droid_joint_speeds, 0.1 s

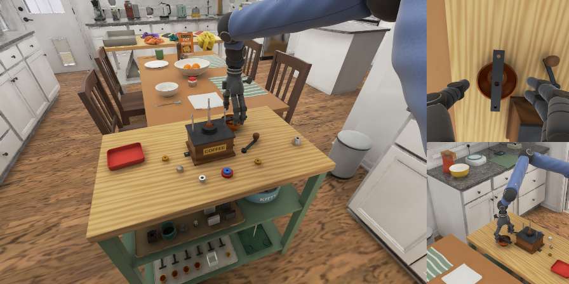R joints 118 17 -127 77 -69 32 -49, 918 -125 79, -1 -1 -100, -96 -29 1, 116, tips 0 -70 177, 15 69 178, -15 69 178. Torso joints 497. Base. Head -3 38. Camera 143 -7 526, 79 -3 -62, -4 -100 0

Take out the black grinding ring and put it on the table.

[0.04, 0.00, 0.02, 0.02, -0.03, 0.02, 0.01, 0.26, 0.000, 0.060, 0.001, 0.000, -0.042, 0.000, 0.000, -0.044, 0.001, 0.002, 0.000, 0.000, 0.00, 0.00, 0.00]
